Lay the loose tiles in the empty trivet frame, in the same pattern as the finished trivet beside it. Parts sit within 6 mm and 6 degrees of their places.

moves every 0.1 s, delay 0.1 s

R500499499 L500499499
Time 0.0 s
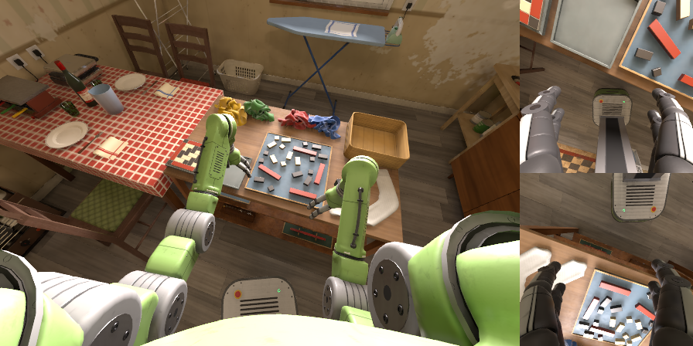C557 R563668319500600500400500492126t518426647i518574647m482574647r482426647e546628247 L468668360500600500600500508126t518574647i518426647m482426647r482574647e456621285

hold
Re501506502 Le500499501
hold
R499500499
hold
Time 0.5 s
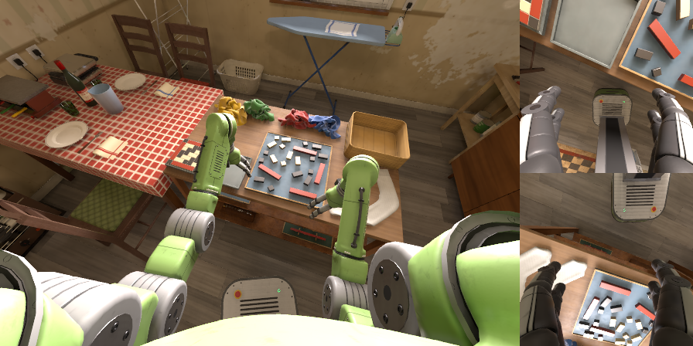C557 R563668319500600500400500492126t518426647i518574647m482574647r482426647e547629247 L469668360500600500600500508126t518574647i518426647m482426647r482574647e456620285

hold
hold
B501500498
B504497490
B510493476
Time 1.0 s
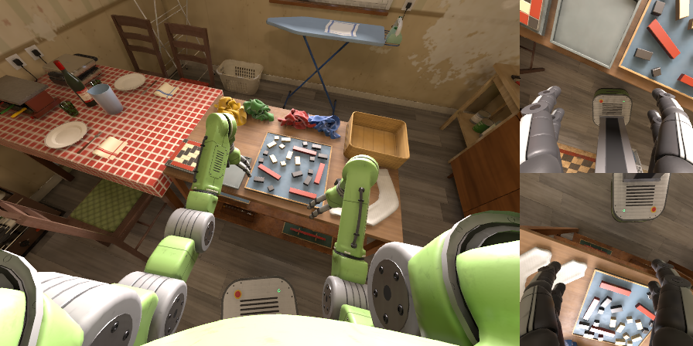C557 R563668319500600500400500492126t518426647i518574647m482574647r482426647e547629248 L469668360500600500600500508126t518574647i518426647m482426647r482574647e456620285

B516488460
B521484447
L503501502 B525481437
B528479431
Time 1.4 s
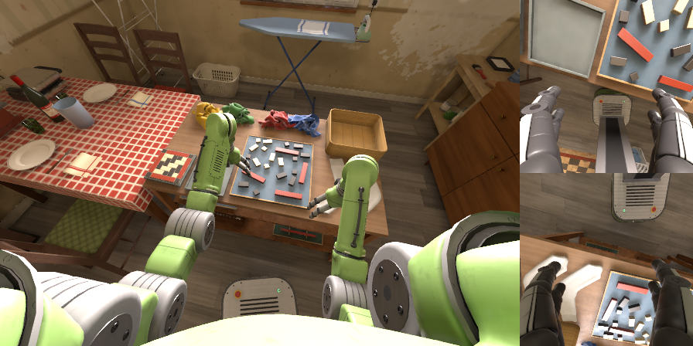C557 R564668319500600500400500492126t518426647i518574647m482574647r482426647e546629248 L469668361500600500600500508126t518574647i518426647m482426647r482574647e455620284

B529478428
B528479428
B526480433
B523482441
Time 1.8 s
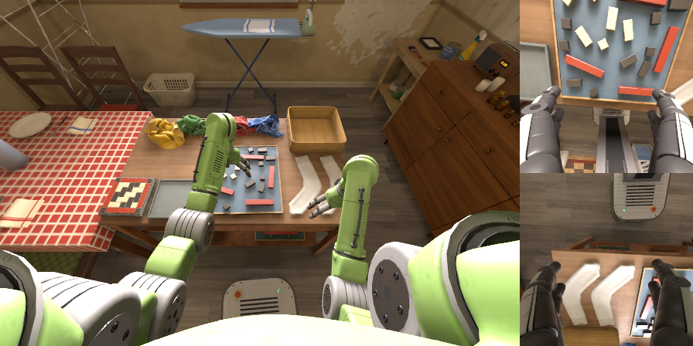C557 R563668318500600500400500492126t518426647i518574647m482574647r482426647e545629246 L468668359500600500600500508126t518574647i518426647m482426647r482574647e453620281

B518486452
B513490466
B507495481
hold
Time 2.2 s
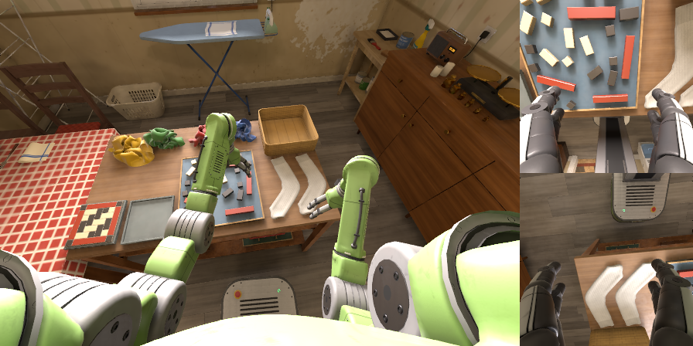C557 R563668318500600500400499492126t518426647i518574647m482574647r482426647e545629246 L468668359499600500600501508126t518574647i518426647m482426647r482574647e454620283

hold
hold
hold
hold
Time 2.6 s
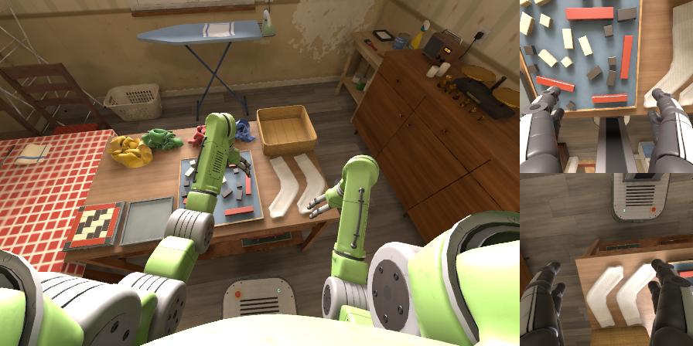C557 R563667319500600500400500492126t518426647i518574647m482574647r482426647e547629248 L469668360500600500600500508126t518574647i518426647m482426647r482574647e457620286

hold
hold
hold
hold
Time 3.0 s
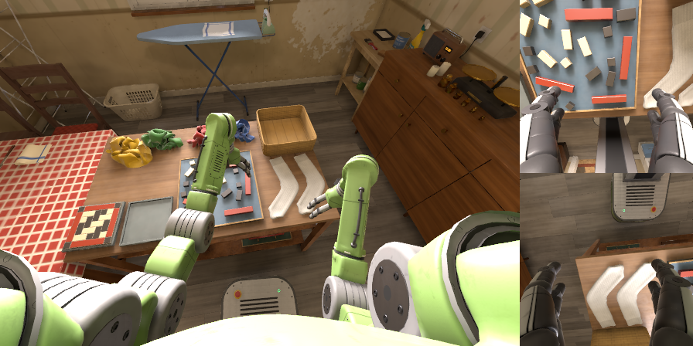C557 R563668319500600500400500492126t518426647i518574647m482574647r482426647e546629247 L468668360500600500600500508126t518574647i518426647m482426647r482574647e455620285

hold
R499503499e500504501 L499503499e500503501
R500510500e500510501 L500509500e500509501
R500516500e500516501 L500516500e500516501
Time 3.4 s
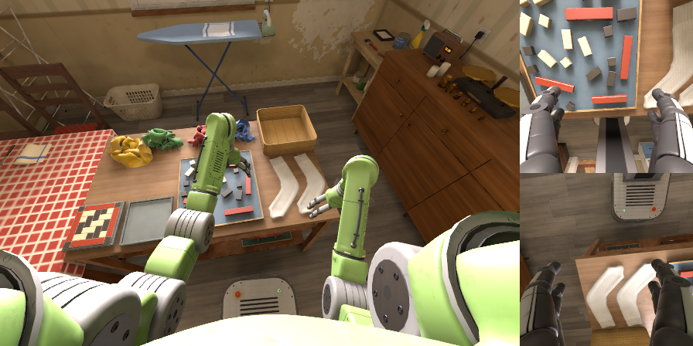C557 R563668319500600500400500492126t518426647i518574647m482574647r482426647e547628248 L468668360500600500600500508126t518574647i518426647m482426647r482574647e456620286

R500521499e500521500 L500522499e500521500
R500526499e500525500 L500526499e500524500
R500526498e500525500 L499525498e500525500
R500523498e500524501 L499523499e500524500
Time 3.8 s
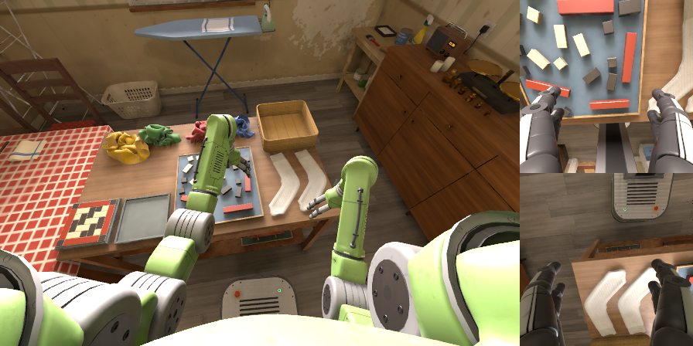C557 R563669319500600500400500492126t518426647i518574647m482574647r482426647e546628247 L468669360500600500600500508126t518574647i518426647m482426647r482574647e456619285

R499522499e500523501 L500523499e500523501
R499522500e500523501 L500522499e500522501
R500522499e500522501 L500521499e500522501
R500522499e500522501 L499521499e500522501
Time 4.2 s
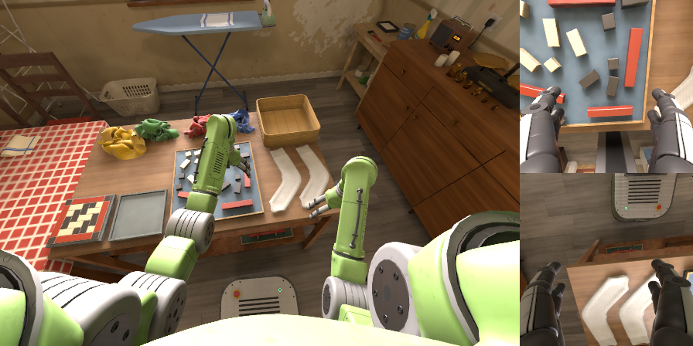C557 R563669319500600500400500492126t518426647i518574647m482574647r482426647e546630247 L468669360500600500600500508126t518574647i518426647m482426647r482574647e456621285

R500521499e500522501 L500520499e500522501
R499521499e500522501 L500521499e500522501
R499521499e500522501 L500521499e500522501
R500517499e500520502 L499518499e500520501
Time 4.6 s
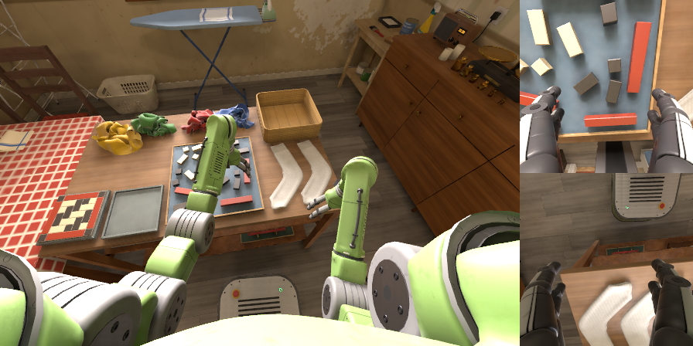C557 R563669319500600500400500492126t518426647i518574647m482574647r482426647e546628247 L468669360500600500600500508126t518574647i518426647m482426647r482574647e456620285

R500511499e500515502 L499512499e500515501
Le500508502
hold
hold
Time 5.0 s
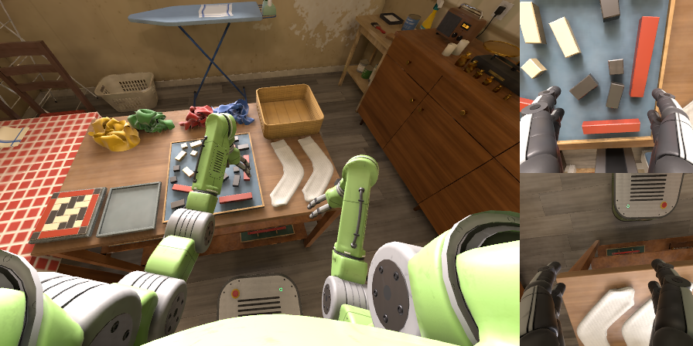C557 R563668319500600500400500492126t518426647i518574647m482574647r482426647e547629247 L468668360500600500600500508126t518574647i518426647m482426647r482574647e456621285

hold
hold
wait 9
L498508497500498500500t500494500i500506500m500506500r500494500
L497515495500496500500t500489500i500511500m500511500r500489500
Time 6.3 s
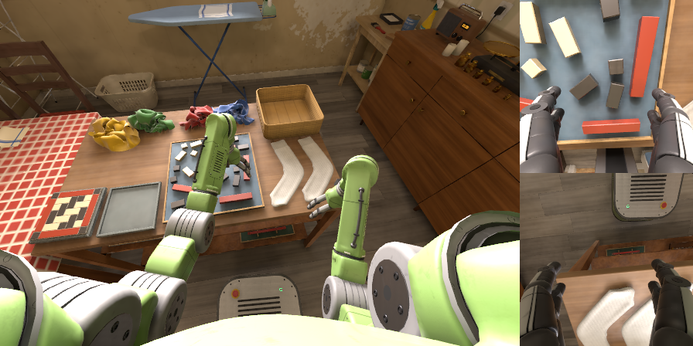C557 R563668319500600500400500492126t518426647i518574647m482574647r482426647e547629247 L468668360500600500600500508126t518574647i518426647m482426647r482574647e456621286

L494512491499494500500t500489500i500512500m500512500r500488500
L492503489499493500500t500491500i500511500m500511500r500489500
L490500487499493500500t500493500i500511500m500511500r500489500
L489499487499493499500t500495500i500511500m500511500r500489500
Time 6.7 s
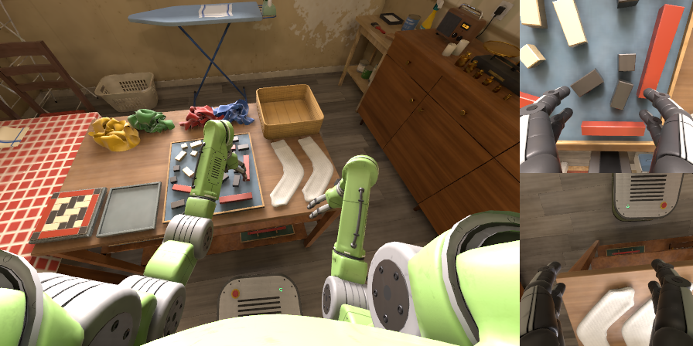C557 R563668319500600500400500492126t518426647i518574647m482574647r482426647e547629247 L465672356500600498598500518100t518559647i518443647m482443647r482557647e454624281

L489500486498492499500t500495500i500511500m500511500r500489500
L489499486498492500500t500494500i500511498m500511498r500489498
L489500486498493500500t500492499i500511493m500511493r500489493
L489500486499493500500t500491500i500512488m500512488r500488488
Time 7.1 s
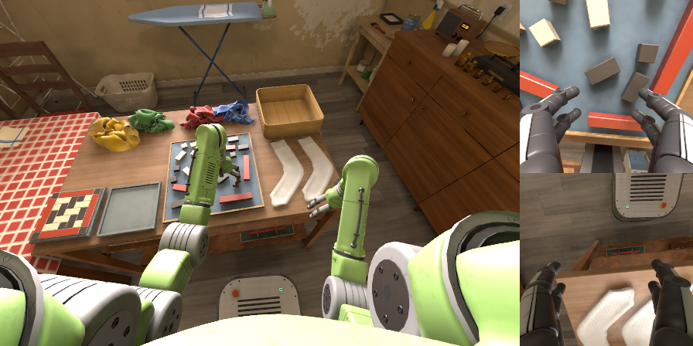C557 R563668319500600500400500492126t518426647i518574647m482574647r482426647e547629247 L461672351501600496596500528082t518553647i518455646m482455646r482545646e453625278

L490500486499493500500t500491498i500512486m500512486r500488486
L489499486498493500500t500491494i500511490m500511490r500489490
L489499486498492499500t500491491i500509495m500509495r500491495
L489500486498492499500t500491488i500503499m500503499r500497499
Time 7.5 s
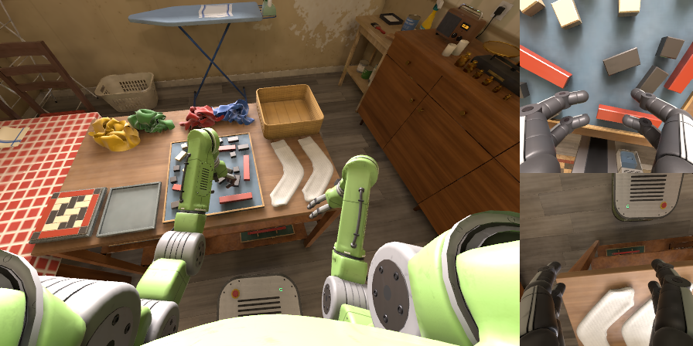C557 R563668319500600500400500492126t518426647i518574647m482574647r482426647e547629248 L457672345502600495592500538054t518540643i518470631m482470631r482530631e451626274

L489500486498493500500t500489490i500503500m500503500r500497500
L489500486499493500500t500491493i500502500m500502500r500498500
L490500486499493500500t500494498i500501500m500501500r500499500
L489500486499493500500t500501502i500507498m500507498r500493498
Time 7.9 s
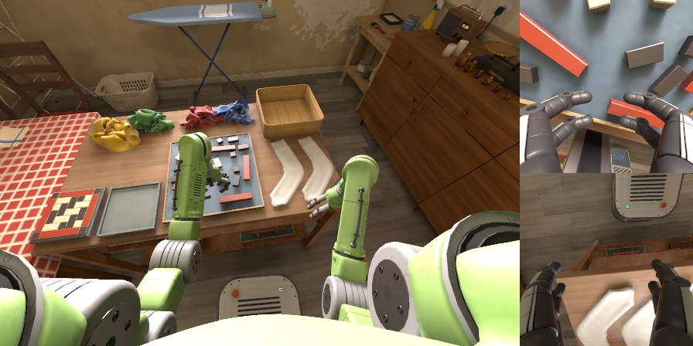C557 R563668319500600500400500492126t518426647i518574647m482574647r482426647e547629248 L452673339504600494587500549038t518528631i518474631m482474631r482526631e449627269

L489500486498492499500t500498500i500501500m500501500r500499500
L489500486498492499500
L489499487499493499500t500497498
L490500486499493499500
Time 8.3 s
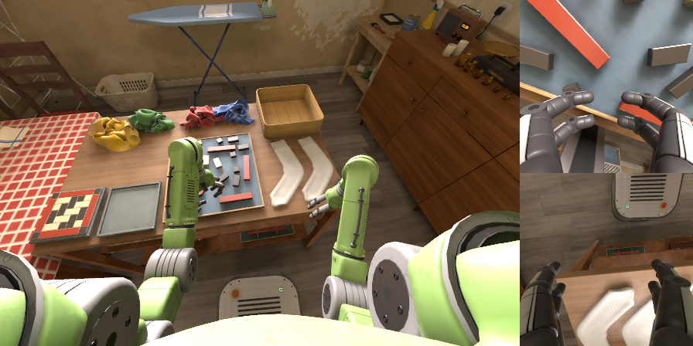C557 R563668319500600500400500492126t518426647i518574647m482574647r482426647e547629248 L448672334506600492581500558034t518526631i518476630m482476630r482524630e447628264

L490500486499493500500
L489500486498493500500
L489500486498493499500
L490502486499492499500
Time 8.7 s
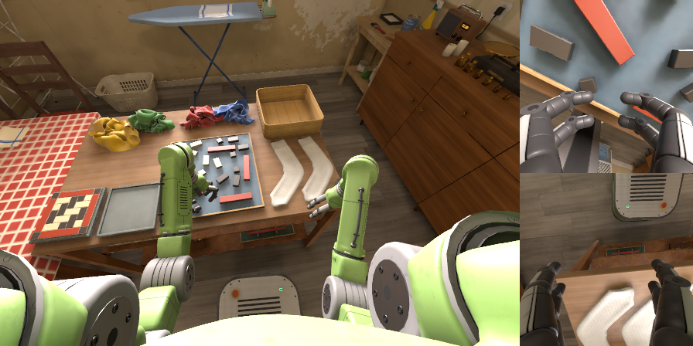C557 R563668319500600500400500492126t518426647i518574647m482574647r482426647e547629248 L443673328508599491575500566033t518525630i518476631m482476631r482524631e446628259

L491506488499493499500
L492509490499494499500
L495509493499495500500
L497507495499496500500
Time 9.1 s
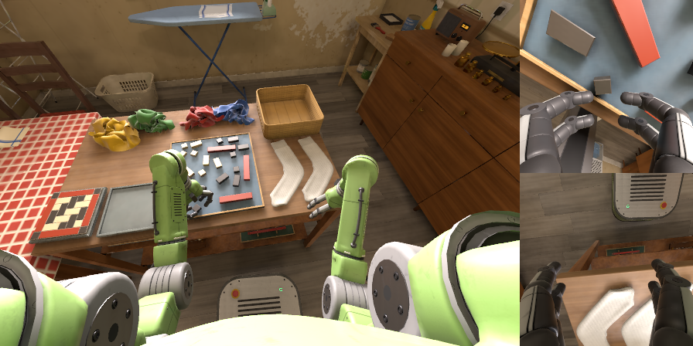C557 R563668319500600500400500492126t518426647i518574647m482574647r482426647e547629248 L439675323510599491568500574033t518525630i518476631m482476631r482524631e446630255

L499504497
hold
hold
hold
hold
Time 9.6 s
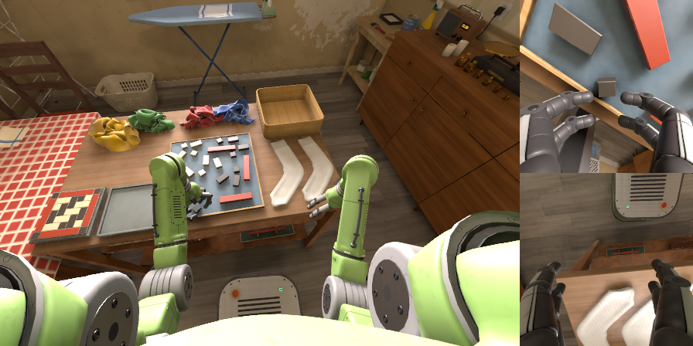C557 R563668319500600500400500492126t518426647i518574647m482574647r482426647e547629248 L439677322510599491566500575033t518525630i518476631m482476631r482524631e446631254

hold
L500502501500497500500
L500504501501494500500
L500505501501494500500
L500504500t500499500e500500499
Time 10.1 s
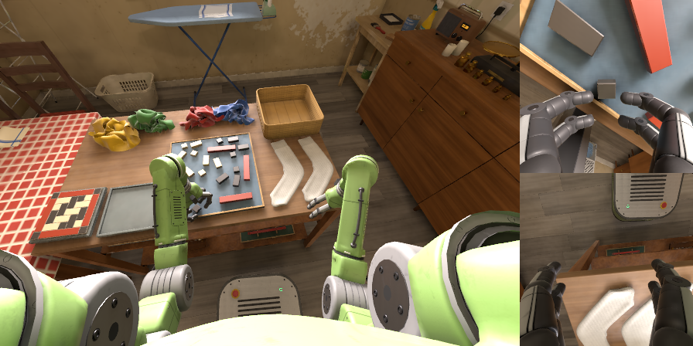C557 R563668319500600500400500492126t518426647i518574647m482574647r482426647e547629248 L439679323511599492561500579033t518525630i518476631m482476631r482524631e446633254

L500505499500498500500t500497500i500504499m500504499r500496499e500499499
L500506499i500502500m500502500r500498500e500501499
L500505499t500495500i500505500m500505500r500495500
L500502499i500505500m500505500r500495500
